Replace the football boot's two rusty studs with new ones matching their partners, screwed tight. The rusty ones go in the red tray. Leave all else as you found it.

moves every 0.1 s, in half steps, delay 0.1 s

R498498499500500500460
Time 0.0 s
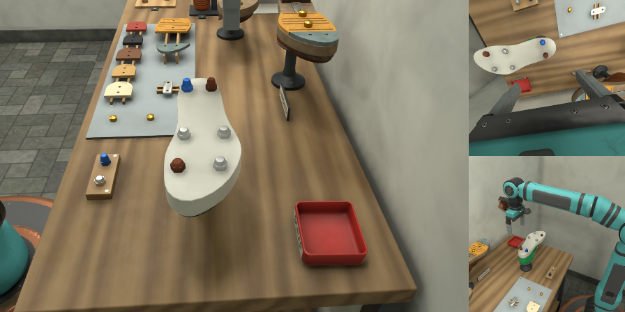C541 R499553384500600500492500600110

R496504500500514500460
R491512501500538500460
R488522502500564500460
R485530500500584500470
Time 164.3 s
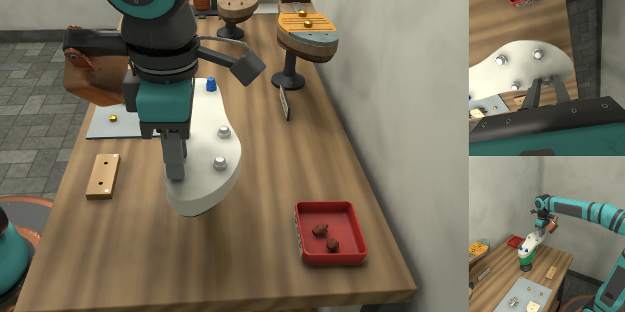C541 R484584338500600500503500400027

R495428502497500488500
R485412505493500475500
R473408508490500463500
R467412510488500456500
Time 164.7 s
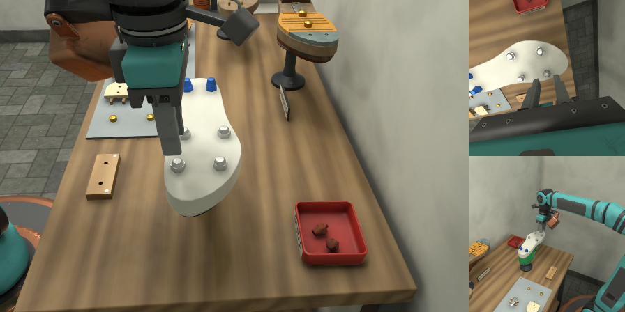C541 R484575338505600499503498400027

R468426508488500458500
R475444507489500465500
R483462504493500475500
R490478502495500485500
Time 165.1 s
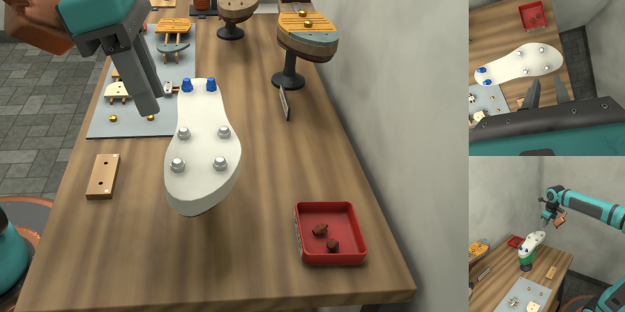C541 R479562339529595492501491400027

hold
hold
hold
hold
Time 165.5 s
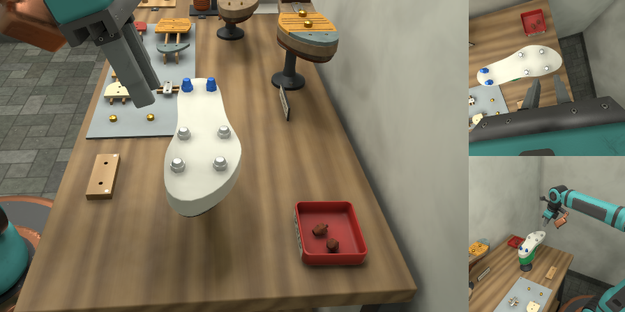C541 R479560339533594491501490401027

hold
hold
R498500499
hold
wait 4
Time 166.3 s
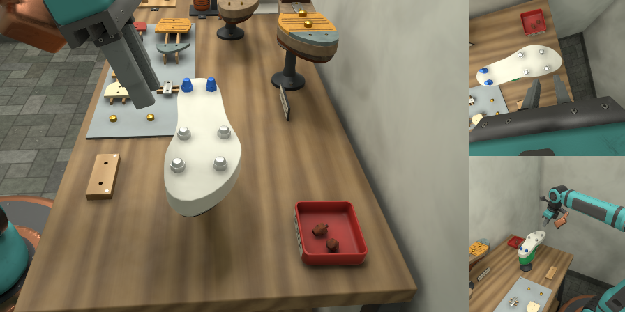C541 R479560339533594491501490401027

hold
hold
hold
hold
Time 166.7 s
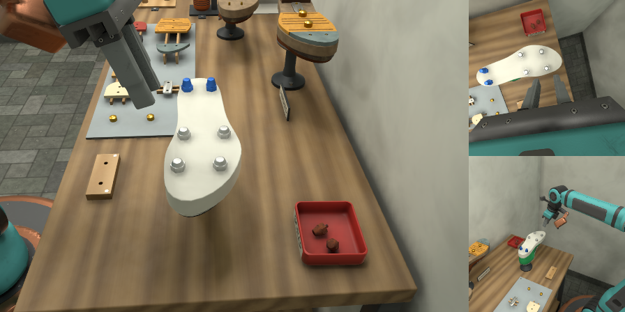C541 R479560339533594491501490401027

hold
hold
hold
hold
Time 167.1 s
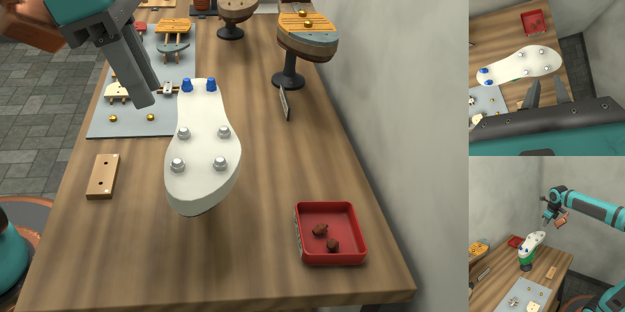C541 R479560339533594491501490401027

done
